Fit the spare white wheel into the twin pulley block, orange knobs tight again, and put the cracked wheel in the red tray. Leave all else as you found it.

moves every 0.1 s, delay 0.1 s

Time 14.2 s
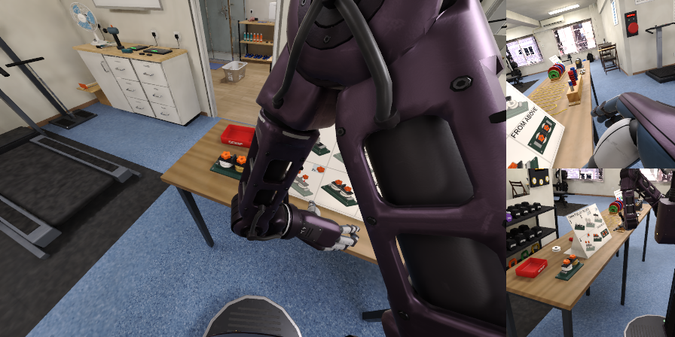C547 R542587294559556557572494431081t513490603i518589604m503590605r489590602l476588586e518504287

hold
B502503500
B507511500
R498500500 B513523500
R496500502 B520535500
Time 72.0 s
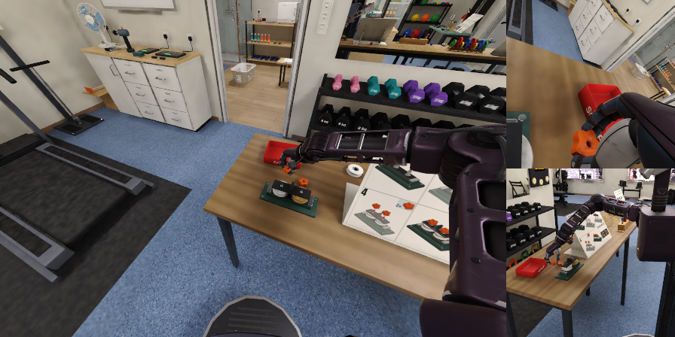C547 R531620358499600500461500592028t513518604i520558605m505559605r492536547l481535543e584547295

R499521499
R499517499
R499511499
Rt501512498i500495499m500494498
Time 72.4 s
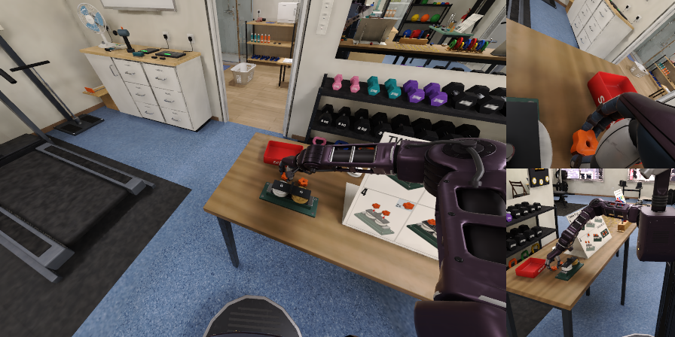C547 R531627358499600501462499592028t513518605i520558605m505559605r492536547l481535543e583552296

Rt500504500i500498500m500498500
Rt500499500i500501500m500501500
Rt500497500i499503500m500503500
Rt500495500i500505500m500505500
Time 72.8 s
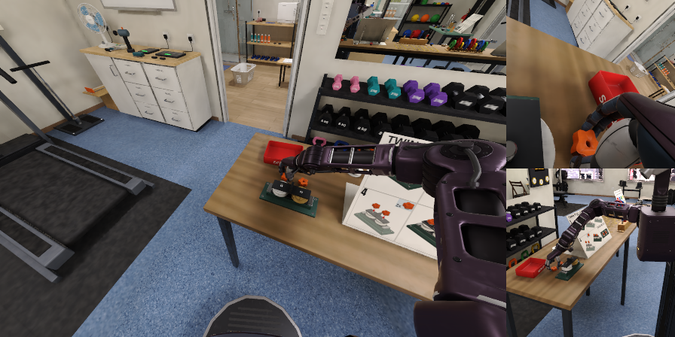C547 R531627358499600501462499592032t513516605i520560605m505561606r492536547l481535543e583552296

Rt500492500i500510500m500510500r500500503l501498502
Rt500494500i500507500m500507500r500499503l500499502
Rt500497500r500498506l500498505
Ri500501500r500500504l500499503
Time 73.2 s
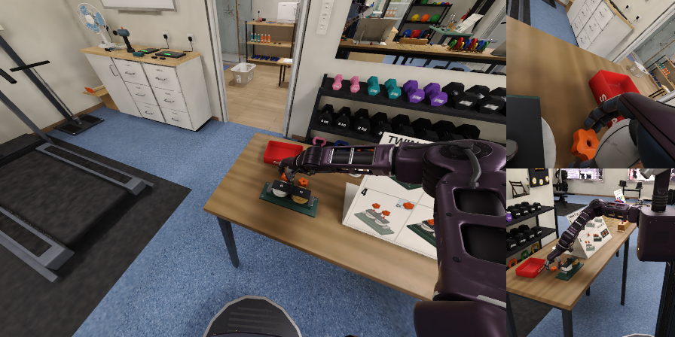C547 R531628358499600501462499592046t513510605i520568605m505569606r492534550l482534545e583552296

Rm500499500r500500503l500500501
Rr500500502l501499502
hold
Rr500500502l501500503
Rl500500501
Rr500500501l500500501
hold
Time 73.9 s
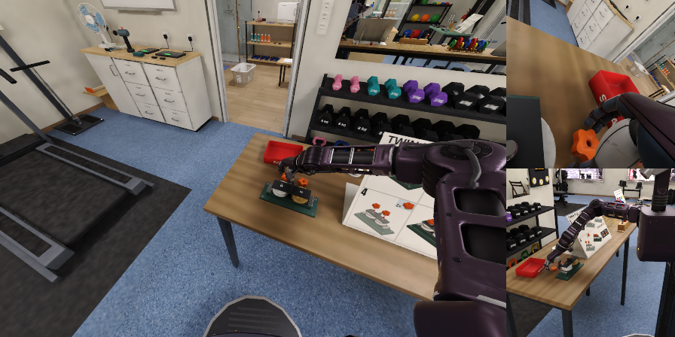C547 R531627358499600501462499592046t513510605i520568605m505568606r492534555l482532550e583552296

R499495499
R499487499
R499479499501499499500
R499474499502496498500
R499471498504492496500t499505500i500495500m500495500
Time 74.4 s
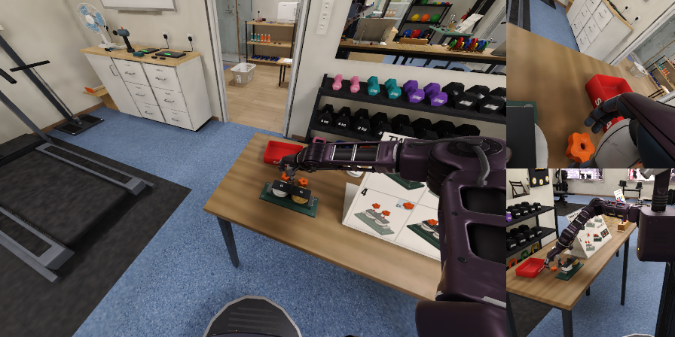C547 R531622358500600502461499592046t513510605i520568605m505568606r492534555l482532550e584548295

R498470498506488494500e502477495
R498471497508486492500i500495500m500494500
R498472496508485491500t500505500i500495500m500495500
R499476493508485491500t500505500
